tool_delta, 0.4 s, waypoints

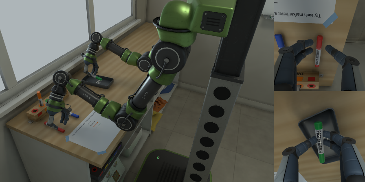R -269 761 1261, -1 100 1, 59 0 81, 9, tips 0 -12 141, 12 14 145, -12 14 145. L -348 774 801, 0 100 0, -46 0 -89, 29, tips 0 23 145, 12 -23 146, -12 -23 147. Base. Camera 1583, 2 57 82, 100 -4 0

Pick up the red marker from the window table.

R500500508500500500491t500534477i500469482m500469482 L500500508500500500501t500500500i500500500m500500500
